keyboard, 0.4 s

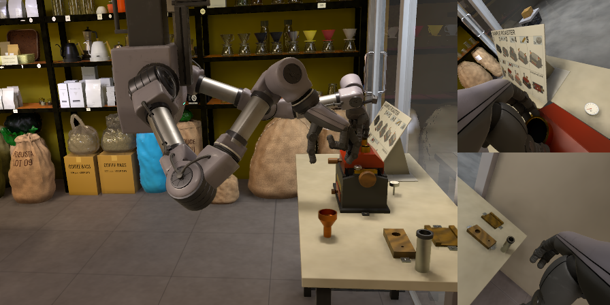R 226 313 1023, 0 100 0, 100 0 -4, 67, tips 15 6 124, 24 87 125, 5 88 126, -11 40 66, -27 38 59. L 484 442 1668, -2 99 -15, -48 -14 -86, 40, tips 15 -16 125, 23 -71 125, 5 -72 125, -12 -43 55, -28 -40 51. Base. Camera 662, -1 27 96, 100 5 0

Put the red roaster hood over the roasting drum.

R> x1 L> r2 z7 thumb 1 5 -1 index 1 -6 0 middle 0 -7 0 ring 0 1 2 little 0 1 1
